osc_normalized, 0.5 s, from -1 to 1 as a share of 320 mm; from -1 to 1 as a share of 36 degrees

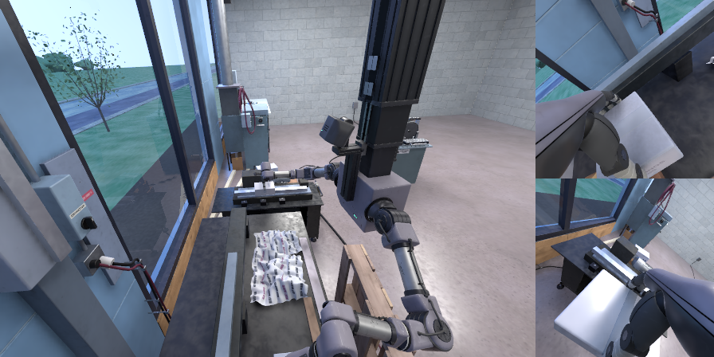R 389 -733 1008, 1 7 -100, -8 -99 -7, 96, tips 16 -13 122, 26 105 124, 5 104 126, -16 104 123, -38 96 106. L 499 521 1101, -8 1 -100, -99 14 8, 96, tips 15 5 124, 28 -124 113, 5 -124 116, -18 -124 111, -41 -108 99. Base. Camera 610 798 1922, -14 -86 -48, -98 19 -4

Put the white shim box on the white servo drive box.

[0.000, 0.000, 0.000, 0.000, 0.000, 0.000, -0.84, 0.000, 0.000, 0.000, 0.000, 0.000, 0.000, 0.000, 0.000, 0.000, 0.000, 0.003, 0.000, 0.000, -0.001, 0.000, 0.000, 0.000, 0.000, 0.000, 0.000, 0.000, -1.00, 0.000, 0.000, 0.000, 0.000, -0.004, 0.000, 0.000, 0.000, 0.000, 0.000, 0.005, 0.001, 0.000, 0.000, 0.000, -0.047, -0.490, -0.029]
